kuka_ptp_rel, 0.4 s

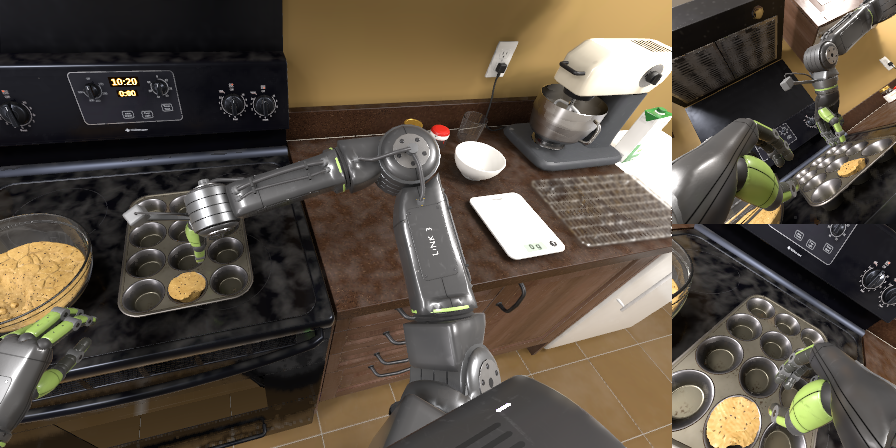R joints -47 141 51 102 84 -72 105, 546 -236 999, 8 16 -98, 73 -68 -5, 24, tips 15 27 124, 24 67 125, 6 67 125, -10 40 66, -21 39 60. L joints 108 40 -119 97 -120 -27 -140, 541 -7 1040, 28 -77 -57, -21 53 -82, 23, tips 15 -28 124, 23 -66 125, 6 -65 125, -10 -40 66, -21 -39 60. Torso joints 332. Camera 141 35 1570, 27 -62 -73, -86 -49 10

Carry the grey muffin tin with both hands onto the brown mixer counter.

R: PTP_REL {A1 -0.36, A2 -3.26, A3 -0.49, A4 -1.29, A5 0.47, A6 -2.24, A7 11.65}
R: GRIP(24.1)
L: PTP_REL {A1 0.02, A2 -0.15, A3 0.02, A4 -0.15, A5 0.03, A6 0.01, A7 0.08}
L: GRIP(22.4)
